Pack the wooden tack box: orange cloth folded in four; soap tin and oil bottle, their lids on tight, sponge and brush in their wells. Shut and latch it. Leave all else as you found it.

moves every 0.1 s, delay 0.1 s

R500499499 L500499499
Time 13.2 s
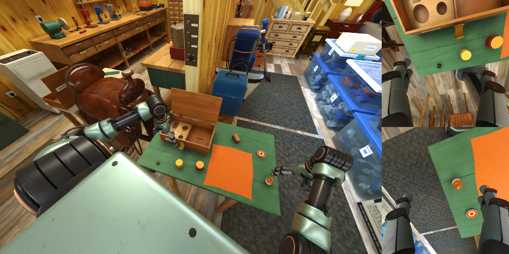C550 R620658297500600500417500556126t500425646i512574647m488574647e577620234 L465645351500600500583500444126t500575645i512426647m488426647e400595306

R500499499 B498496503
B491487513
L501498497 B482475525
B475464535
B470455543
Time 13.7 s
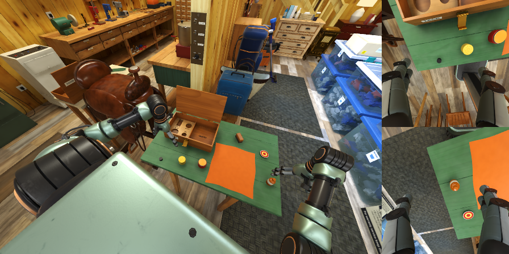C551 R621657296500600499417501556126t500425646i512574647m488574647e579620232 L467646349500600499583499444126t500575645i512426647m488426647e404596307

B469450548
B470449551
B470454547
B474464539
L501506507 B480474531
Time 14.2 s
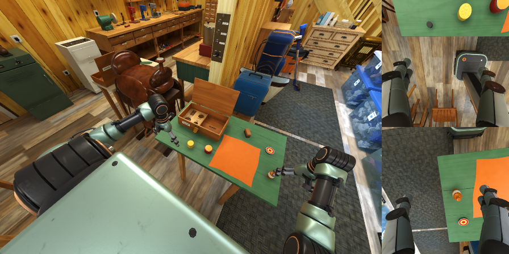C550 R623658299500600500418500557126t500425646i512574647m488574647e580620238 L468644351500600500583500444126t500575645i512426647m488426647e406600312

B488486518
hold
L505503504
hold
hold
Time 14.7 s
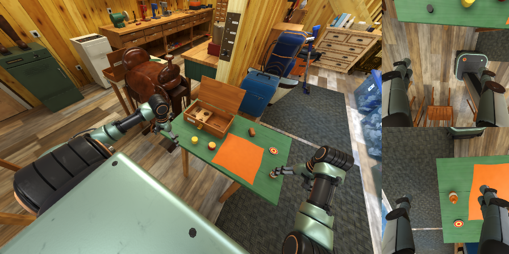C550 R623658298500600500417500556126t500425646i512574647m488574647e582620235 L468645351500600500583500444126t500575645i512426647m488426647e408601306

L505500499
hold
hold
hold
L504503503500500500500
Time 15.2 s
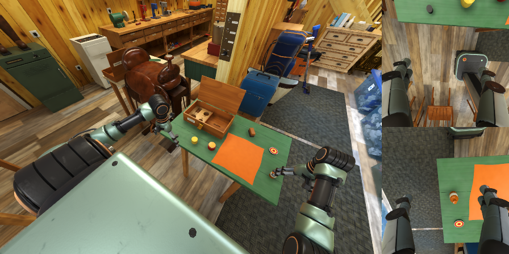C550 R623658298500600500418500557126t500425646i512574647m488574647e582620235 L469645351500600500583500444126t500575645i512426647m488426647e408601307

hold
R501501502500502501500t500506500i500494500m500494500 L507501501500501500500t500494500i500506500m500506500
R499498507501510501500t500512500i500488500m500488500 L515499503501505497500t500488500i500512500m500512500
R497494516502519502500t500511500i500489500m500489500 L526497507503510494500t500488500i500512500m500512500
R493490526503529504500t500510499i500490499m500490499 L539495511505515491500t500490500i500511500m500511500
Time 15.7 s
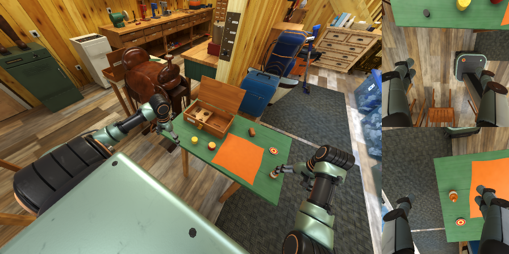C550 R623657299499600501421499562120t500431646i512567647m488567647e582620236 L471644351502600500581498441120t500569646i512432647m488432647e410603306

R491487533503537506500t500507500i500489500m500489500 L549494514506518489500t500493500i500511500m500511500
R490486536503541506500t500506500i500489500m500489500 L553493518506520489500t500495500i500511500m500511500
R489485537504544506500t500505500i500488500m500488500 L556492521506521489500t500495500i500511500m500511500
R489485536504544506500t500506500i500489500m500489500 L555494522506521491500t500494500i500511500m500511500
R489485536504543506500t500507500i500489500m500489500 L556495522505521493500t500493500i500511500m500511500
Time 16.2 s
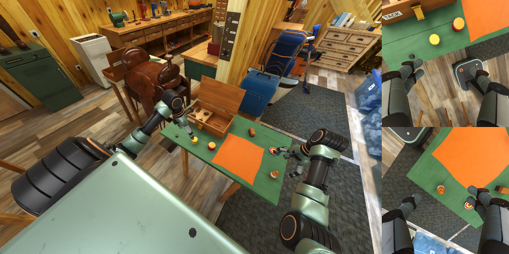C550 R616648318493599511488489599088t500444646i512549647m488549647e581613246 L498640360525597506552492415088t500556646i512451647m488451647e434618306

R489486535504542505500t500508500i500488500m500488500 L558498521504522496500t500492500i500511500m500511500
R490488531504538505500t500509500i500495500m500495500 L559501518502523499500t500491500i500505500m500505500
R493491524503529504500t500509500i500495500m500495500 L560504512501526502500t500491500i500505500m500505500
R496494516502519503500t500509500i500497500m500497500 L561506505501529504500t500491500i500504500m500504500
R499498508501509501500t500509500 L562508498503531505500t500491500
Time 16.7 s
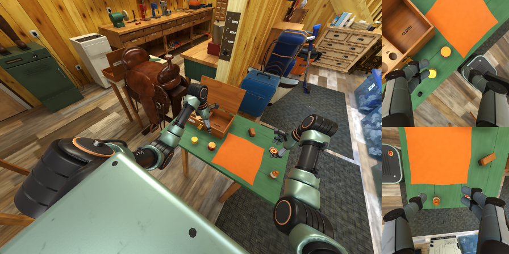C550 R610641334495598521552485584065t500456646i512538647m488538647e578607255 L530639369529596496508493401065t500544646i512462647m488462647e472618311

Rt500504499i500493499m500493499 L560508494507533505500t500496499i500507499m500507499
Rt500501500i500499500m500499500 L557505493512534503500i500501500m500501500
Rt500502500 L548501495515530501500t500498500
L537499498514523499500t500498500
Rt500502500 L524499501510515498500
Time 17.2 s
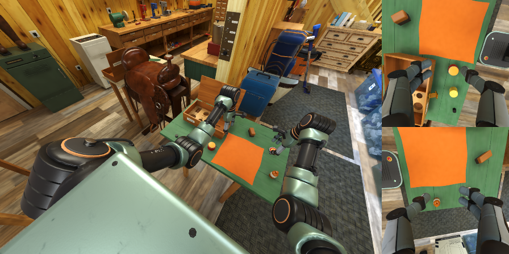C550 R609640335496598522556484581055t500462646i512534647m488534647e576606256 L556641367520598498455507411055t500538645i512466647m488466647e500607308

L511500502505507499500
L504501501502502499500
hold
hold
hold
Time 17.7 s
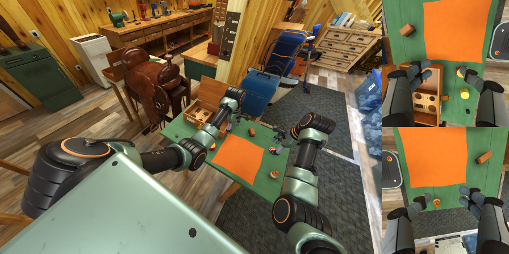C550 R609640335496598522556484582054t500464646i512535647m488535647e577606256 L562641367523597505443517419054t500537645i512465647m488465647e504606305

hold
R503502501 L502503501
R504503501 L503503501
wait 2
L502502501
hold
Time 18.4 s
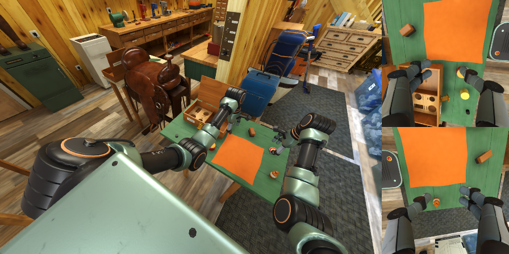C550 R610640335496598522556484582054t500464646i512535647m488535647e577606256 L563641367523597505444517419054t500537645i512465647m488465647e504606305

R502503501 L502503501
R502508501e493507501 L502507501e495509501
R502515500e493515501 L502514501e495517501
R501522500e493521501 L502521501e495523500
R502526501e493522501 L502526501e495525500
R502526501e493522501 L501526501e495525500
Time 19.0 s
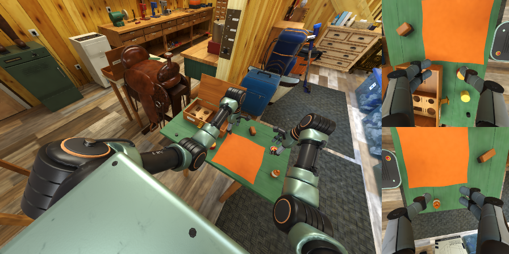C550 R610641335496598522556484581054t500464646i512535647m488535647e577606256 L563641367523597505444517419054t500537645i512465647m488465647e504606306

R501524501e493522501 L501524500e495524500
R501521500e493522501 L501521500e496524500
R501521500e494521501 L502521500e496523500
R502521501e494521501 L502520501e496523501
R502521501e494521502 L502521501e496523501
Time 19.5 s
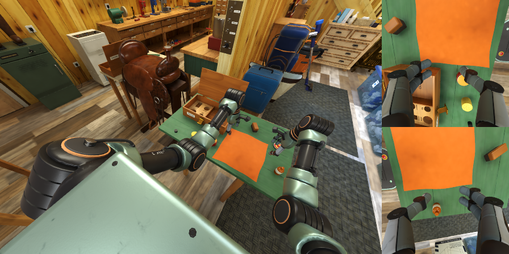C550 R609642335496598522556484581054t500464646i512535647m488535647e577606256 L563643367523597505444517419054t500537645i512465647m488465647e503607305

R502522501e494521501 L502521501e496524501
R501522500e494522501 L501522500e496524500
R501521500e494521501 L501521500e496523500
R501519501e494520502 L502519500e496522501
R502514501e495518503 L502514501e497520502
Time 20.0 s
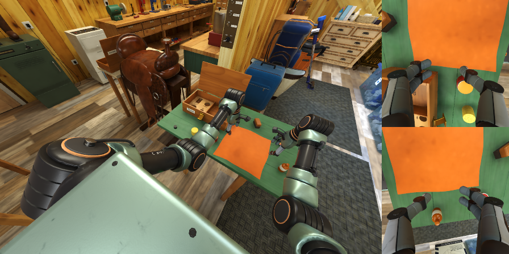C550 R609642335496598521556484582054t500464646i512535647m488535647e576606256 L563643367523597504444517419054t500537645i512465647m488465647e503607305

R502508501e495511502 L502507501e497513502
hold
hold
hold
hold
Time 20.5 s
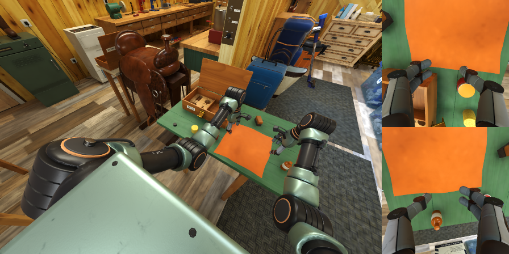C550 R609640335496598522556484581054t500464646i512535647m488535647e577606256 L563641367523597505444517419054t500537645i512465647m488465647e503606305

R500510501497500500500 L500510502499499504500
R500516501494500499500 L498516503498499507500
R500518502494500499500 L497518504498499507500
R500516502495501499500 L497516504499498506500
R500511500 L499510502499499504500
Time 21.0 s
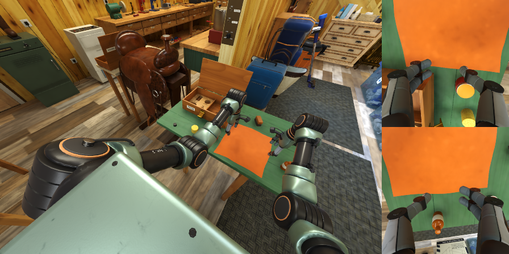C550 R609645335497599515556489582054t500464646i512535647m488535647e576604258 L561646368515599503444511418054t500537645i512465647m488465647e504604307

R501505500499500500500
hold
hold
hold
R501511503496500499500 L504512499500499504500
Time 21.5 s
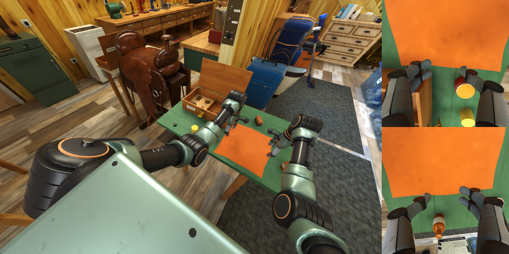C550 R609648335497599512556491582054t500464646i512535647m488535647e576603259 L560648368512599502444508418054t500537645i512465647m488465647e505603308

R500521505492499498500 L506522498499499507500
R499524506491499498500 L507524499499499508500
R500522505493499498500 L506521499499499507500
R500517503 L504516499
R501512501 L502512500
